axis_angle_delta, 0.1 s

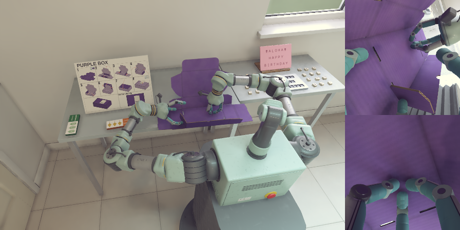R 502 -11 818, 4 6 -100, 54 -84 -3, 12, tips 0 -14 147, 12 7 146, -12 7 146. L 492 188 861, 16 -91 -38, 7 -37 93, 111, tips 0 62 147, 55 -31 146, -56 -32 146. Base. Camera -358 354 1724, 69 -10 -72, -16 -99 -2

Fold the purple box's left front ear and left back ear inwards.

right position: -0.1 -0.2 -1.2; rotation: -0.37 0.92 -0.13 0.4; gripper: 3.0; thumb: 0.0 0.0 -0.1; index: 0.0 0.0 0.0; middle: -2.3 1.4 0.7
left position: 0.3 3.3 0.0; rotation: -0.03 0.03 -1.00 2.0; gripper: 10.9; thumb: 0.0 0.0 0.0; index: 0.0 0.0 0.1; middle: 0.3 0.2 0.0
base: 0.0 0.0 0.0
